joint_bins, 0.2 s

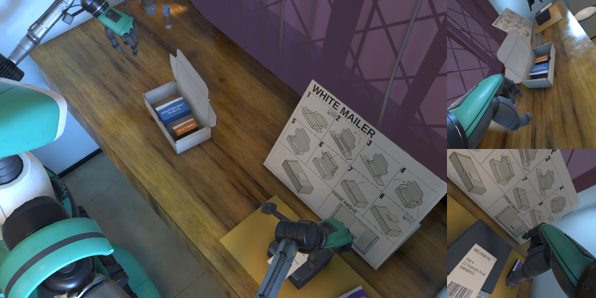R joints 83 78 -81 103 55 -56 28, 561 -414 129, 2 -25 -97, 100 7 0, 63, tips 15 -8 124, 15 97 126, 6 43 74, -10 40 66, -21 39 60. L joints 34 54 2 78 92 -92 -65, 509 422 139, 6 -12 -99, -48 87 -13, 25, tips 15 -20 124, 15 -74 125, 6 -44 74, -10 -40 66, -22 -39 59. Torso joints 211. Base. Camera 120 -595 1185, 33 44 -84, 80 -60 0

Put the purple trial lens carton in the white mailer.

125 130 132 107 133 130 126 168 128 128 128 128 128 128 128 128 128 128 128 128 128 128 128 128 128 128 128 128 128 128 66 128 128 128 128 128 128 128 128 128 128 128 128 128 128 128 128 128 128 128
